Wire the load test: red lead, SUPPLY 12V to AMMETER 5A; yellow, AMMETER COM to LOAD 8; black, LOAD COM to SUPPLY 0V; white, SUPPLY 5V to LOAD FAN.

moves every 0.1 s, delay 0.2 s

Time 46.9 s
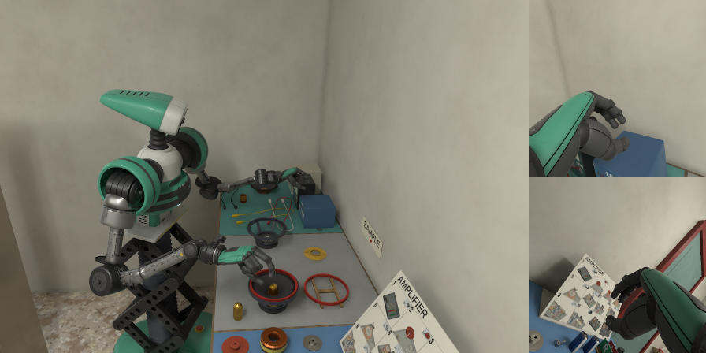C523 R505665449569563464563423489029t515525624i523568625m506569626r490540566l479539559e382691477 L553668623576564506456559432021t515471625i524436625m506436626r490460566l478460559e439687647

L487485543504506510500
L486483547504507512500e483475537
L485482551505509513500
L484483554506509514500
L483491556505510514500
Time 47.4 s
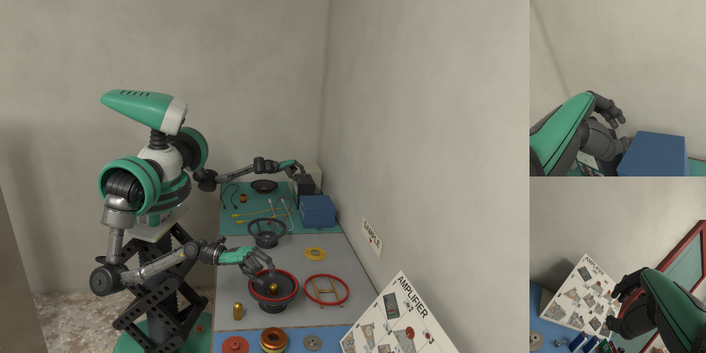C523 R506665449569563464563423489029t515525624i523568625m506569626r490540566l479539559e382691477 L548664639567574504443556440021t515471625i524436625m506436626r490460566l478460559e434680660

L483501557505510514500
L483516555504510514500
L485528551503511514500
L488539544503511514500
L490544538503511514500
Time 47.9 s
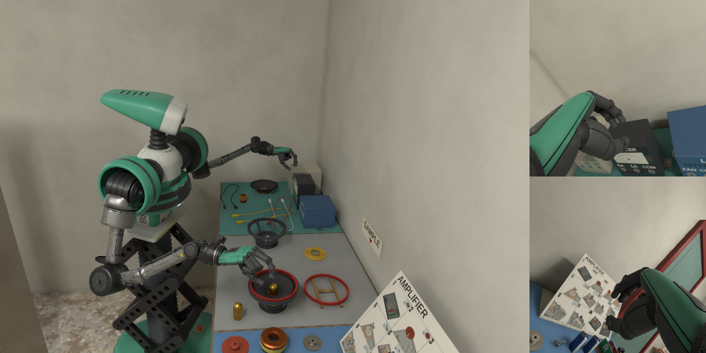C523 R506665449569563464563423489029t515525624i523568625m506569626r490540566l479539559e382691477 L539663667547588501421543457021t515471625i524436625m506436626r490460566l478460559e422670671

L491546531502510513500
L493546526501510512500
L494544521501509511500
L495541518500509510500
L496537515500508509500
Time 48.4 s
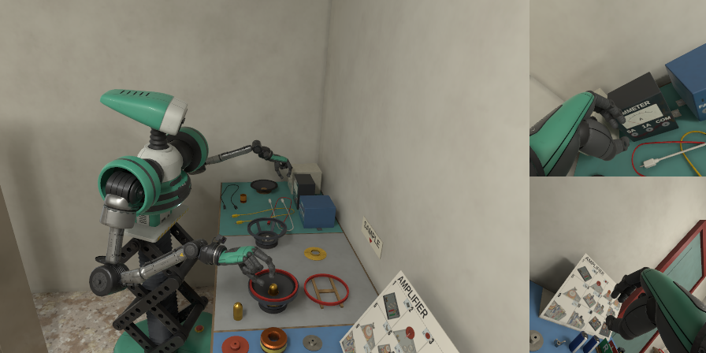C523 R506665449569563464563423489029t515525624i523568625m506569626r490540566l479539559e382691477 L534683685527596498407526473021t515471625i524436625m506436626r490460566l478460559e417666674

L497533513500507508500
L498529510500506507500
L498525508500505506500e508494504
L499515505500503503500
L499505502
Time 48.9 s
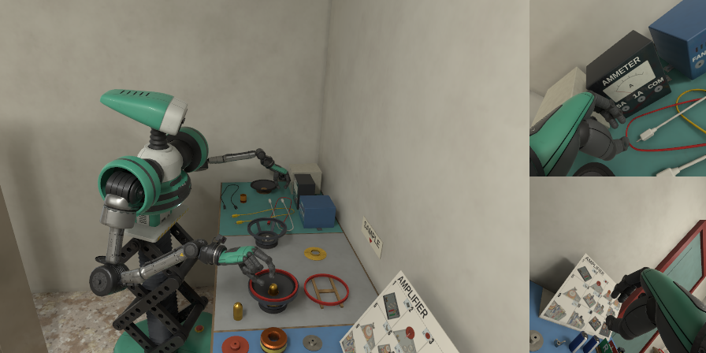C523 R506665449569563464563423489029t515525624i523568625m506569626r490540566l479539559e382691477 L531705694509600496401508488021t515471625i524436625m506436626r490460566l478460559e421663676

hold
hold
L502505491500497500500
L504512483500495500500
L504515480500494500500
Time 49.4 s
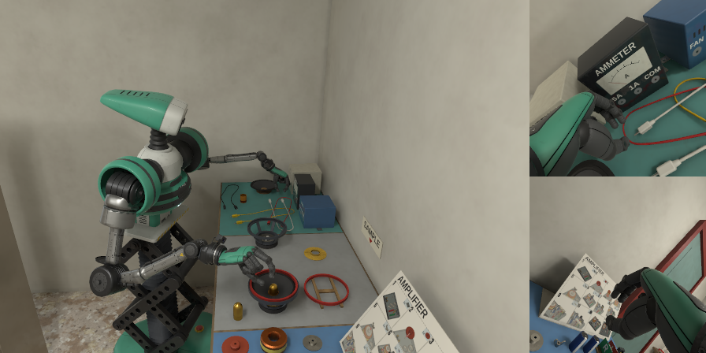C523 R506665449569563464563423489029t515525624i523568625m506569626r490540566l479539559e382691477 L531708695506600495401505491021t515471625i524436625m506436626r490460566l478460559e422662676

L504515483500494500500
L502516490500496500500
L501516496
L500513500
L500510500
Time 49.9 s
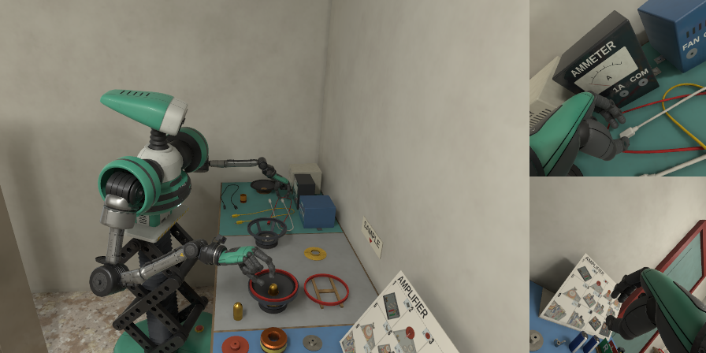C523 R506665449569563464563424489029t515525624i523568625m506569626r490540566l479539559e382691477 L533716687506600496402505482021t515471625i524436625m506436626r490460566l478460559e422665675

hold
L499503500500499500500
hold
L499503500500500500500
hold
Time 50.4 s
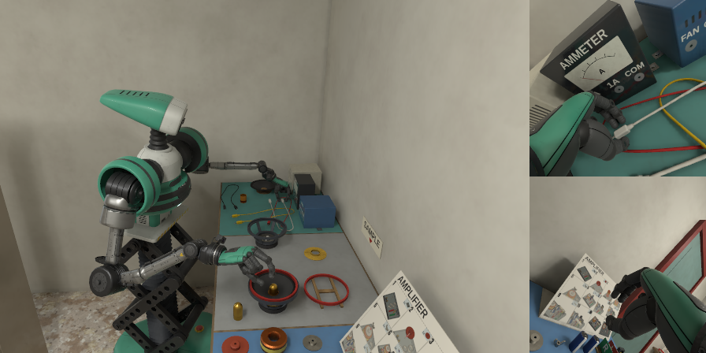C523 R505665449569563464563423489029t515525624i523568625m506569626r490540566l479539559e382691477 L533719687506600496402506482021t515471625i524436625m506436626r490460566l478460559e422666674

hold
L500502500t500496500i499503500m501504500
Lt500494500i499505500m501506500
L500502500i500505500m500506500
L500502500t500492499i500505500m500506499
Lt500493499i500505500m500506499
Lt500498500i500506500m500501500
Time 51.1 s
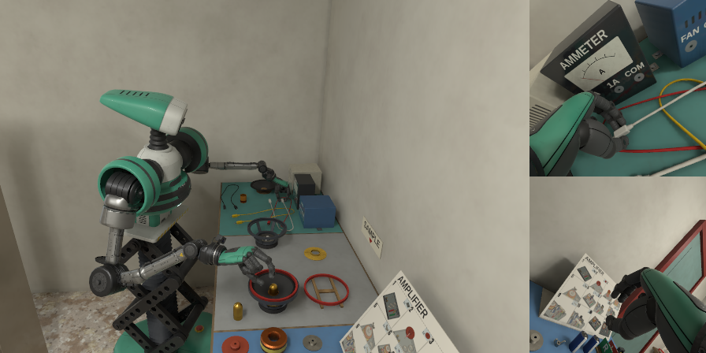C523 R505665449569563464563423489029t515525624i523568625m506569626r490540566l479539559e382691477 L533719687506600496402506482013t515469625i524440626m506441626r490460566l478460559e422666674

Lt501492498i499503499m500503499
Lt502482494i498506497m499507496r500499498l501500498
Lt503473489i498510495m499512493r500500497
Lt503472488i498512494m499512493r500500497l501500497
Lt503473489i498513495m499513494r500500497
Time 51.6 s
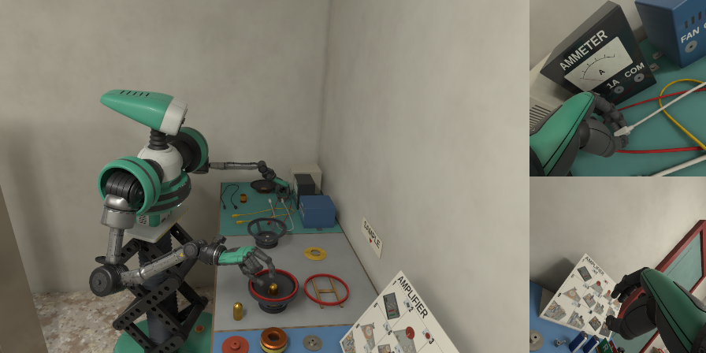C523 R506665449569563464563423489029t515525624i523568625m506569626r490540566l479539559e382691477 L533719687506600496402506482009t515467625i523443626m507443626r490460565l479460559e422666674

Lr500500497l500500498
Lr500500497l500500498
L499500500m499513493r500500497l500500498
L499492500
L500481501r500499497l500499498
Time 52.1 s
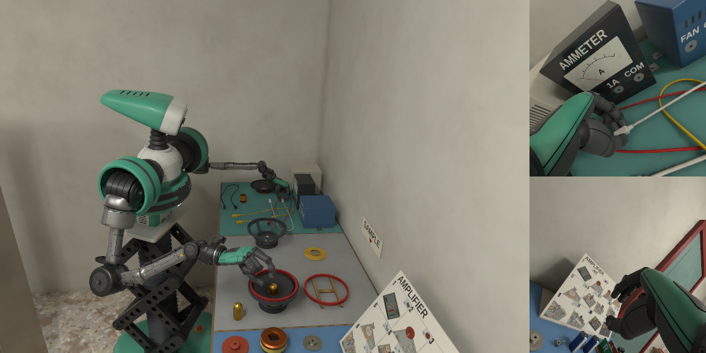C523 R506665449569563464563423489029t515525624i523568625m506569626r490540566l479539559e382691477 L533720687506600496402506482007t515466624i525443625m506443626r490460561l479460555e422666674

L500470501500500499500
L499465499501501498500
L498461498502504494500r499499499l500499499
L497459497504508489500
L495461496505511484500
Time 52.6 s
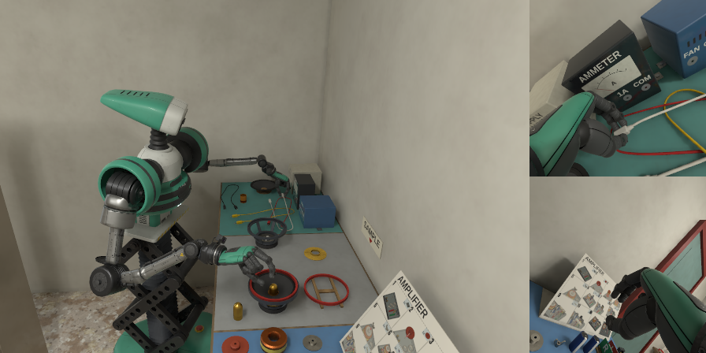C523 R506665449569563464563423489029t515525624i523568625m506569626r490540566l479539559e382691477 L533709687508600496402507482007t515466625i525444625m507443625r490459557l479459552e420664675

L495463494507512481500r500499499l500500499
L494465493509513480500
L494467493510514479500e476506490
L494469492511513479500
L495470492512512479500
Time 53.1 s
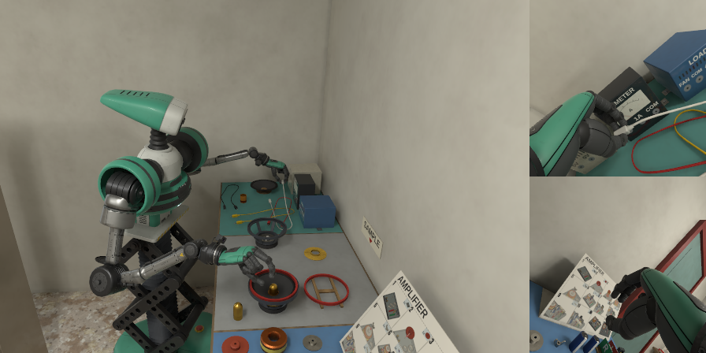C523 R506665449569563464563423489029t515525624i523568625m506569626r490540566l479539559e382691477 L531689684535594503406535503007t515466625i525444625m507443625r490458556l478458551e410668672

L495470491513512479500
L495469490514511478500
L496467488515510478500
L496464487515509479500
L498459484512507483500
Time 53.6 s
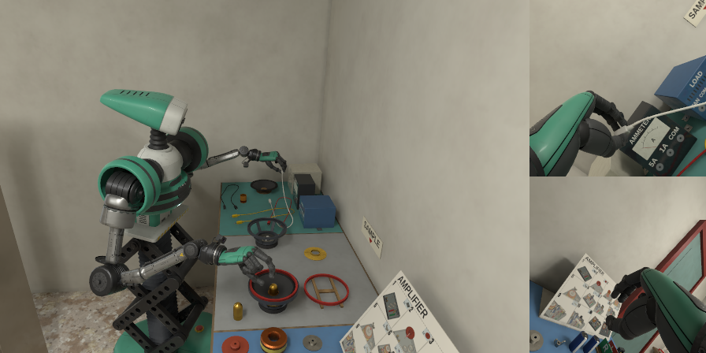C523 R506665449569563464563424489029t515525624i523568625m506569626r490540566l479539559e382691477 L530672680569572510429563532007t515466625i525444625m507443625r490458556l478459551e401673665

L500456481508504486500
L502455476502502490500e504498504
L503458471498502493500e502492510
L504461466495502495500e503490513
L504464464492502496500t504473489r500499500e506492511
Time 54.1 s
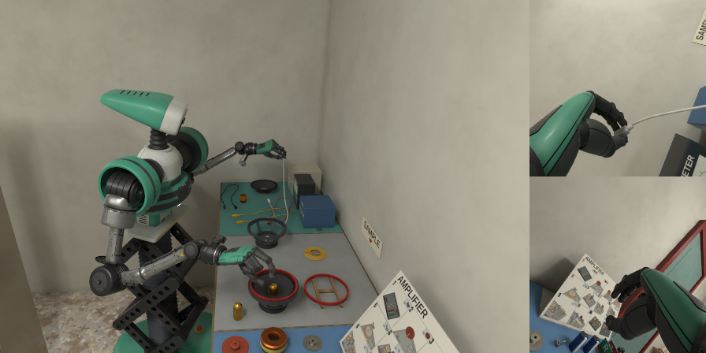C523 R506665449569563464563424489029t515525624i523568625m506569626r490540566l479539559e382691477 L529650671587547513453573550007t515466625i525444625m507443625r490458556l478459551e402678660

L504466461491502496500e512496508
L505466461490502496500e519502504
L505465462489503496500e527508499
L505464463488503496500
L504461466488504496500
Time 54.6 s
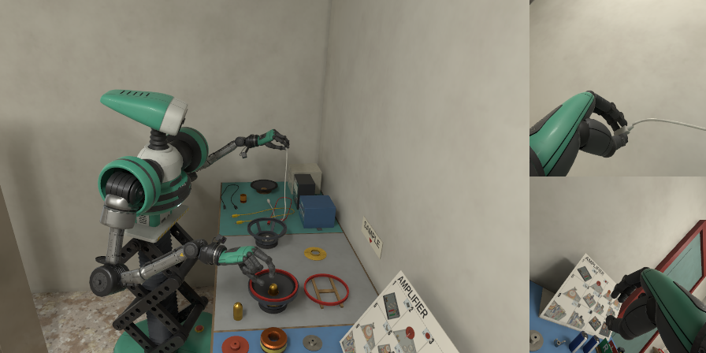C523 R506665449569563464563424489029t515525624i523568625m506569626r490540566l479539559e382692477 L531631652591542504461582541007t515466625i525444625m507444625r490457556l478459551e407675665

L503459470488504496500
L502456476488504495500
L501453481488504494500
L499451485487505493500
L498451488487506493500
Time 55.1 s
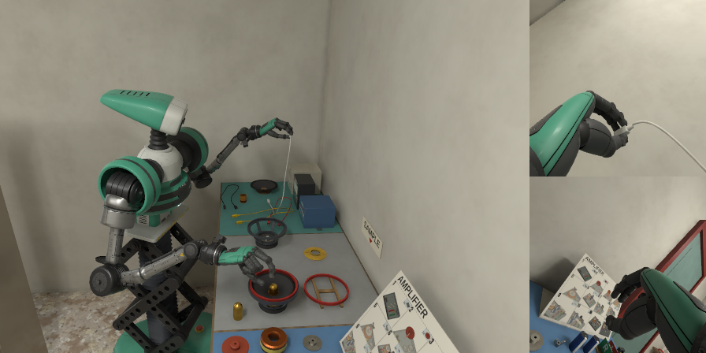C523 R506665449569563464563424489029t515525624i523568625m506569626r490540566l479539559e382691477 L533610635593534490469592525007t515466625i525444625m507444625r490457556l478459551e427679662

L497450489487506492500
L496450490488505492500
L496450491488505492500
L497450492488506492500
L498450493488506492500
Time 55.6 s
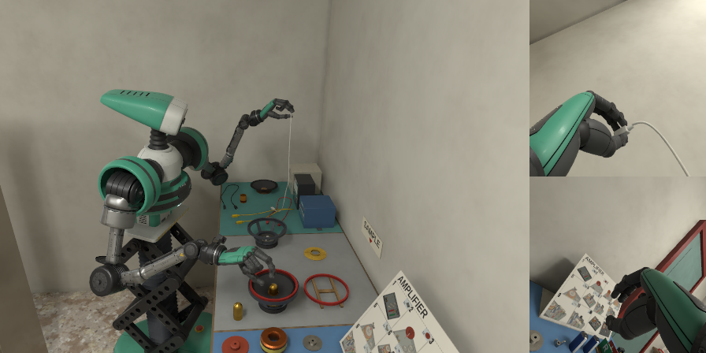C523 R506665449569563464563423489029t515525624i523568625m506569626r490540566l479539559e382691477 L532586628595520476481598507007t515466625i525444625m507443625r490457556l478459551e447673662

L498450493489505492500
L498451493490504493500
L498453494491504493500
L499457495492503494500
L499461496493503495500
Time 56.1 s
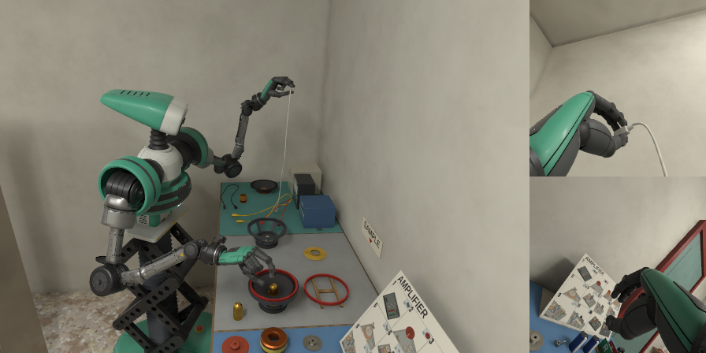C523 R506665449569563464563424489029t515525624i523568625m506569626r490540566l479539559e382691477 L530557624593501464494599487007t515466625i525444625m507443625r490457556l478459551e464661660

L499466497495502496500
L499471498496502496500t505473489
L499483499497501497500
L500494499
hold
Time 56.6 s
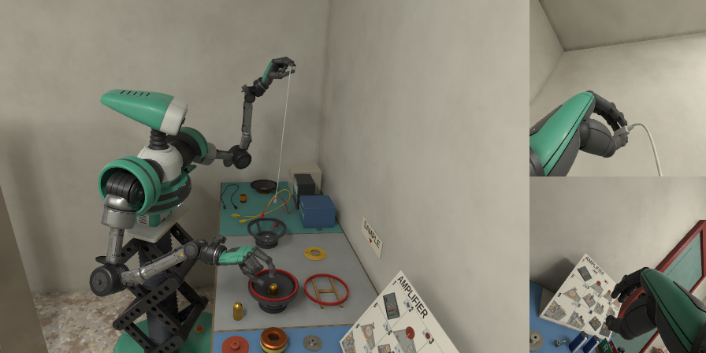C523 R506665449569563464563424489029t515525624i523568625m506569626r490540566l479539559e382691477 L530539622591490460501597477007t515466625i525444625m507443625r490457556l478459551e475649657

hold
hold
hold
hold
hold
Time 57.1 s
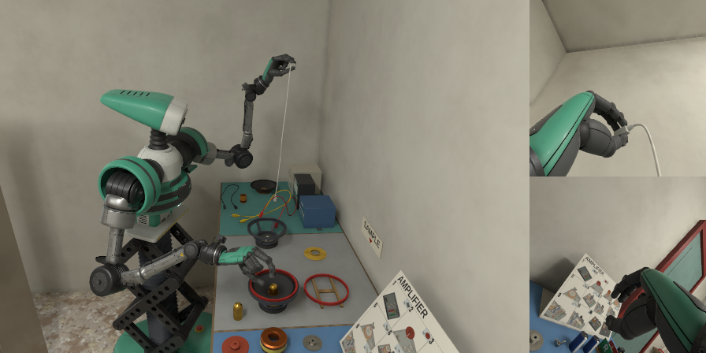C523 R506665449569563464563424489029t515525624i523568625m506569626r490540566l479539559e382691477 L530536622591487460502597475007t515466625i525444625m507443625r490457556l478459551e476648656

hold
hold
hold
hold
hold
